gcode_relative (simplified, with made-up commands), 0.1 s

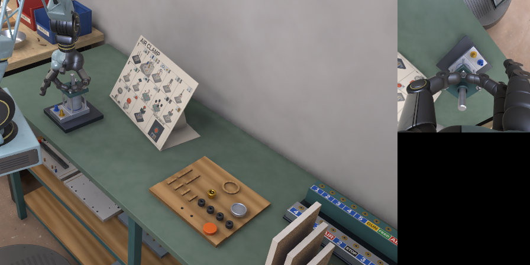R 403 279 152, 0 0 -100, -82 58 0, 7, tips 0 -17 158, 30 97 176, 0 14 160, -30 95 176. Camera -98 -1224 1187, 48 63 -61, 84 -54 10

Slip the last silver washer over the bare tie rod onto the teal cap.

G91 G1 X0.1 Y-0.5 Z-0.6 A0.0 B0.0 C0.0 S0.0
